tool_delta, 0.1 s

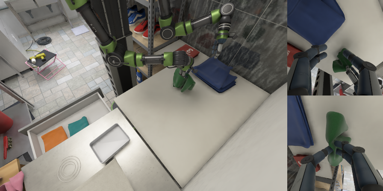R 275 684 646, 19 97 14, -77 24 -58, 1, tips 0 -12 144, 12 6 146, -12 5 145. L 456 577 722, 3 99 -16, -23 -15 -96, 40, tips 0 29 145, 12 -28 147, -12 -28 146. Base. Camera 1710, -2 82 57, 100 2 0

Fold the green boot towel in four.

R500499498481500500499t500521489i500483491m500483491 L500500500500500500499t500500500i500500500m500500500 B500500500
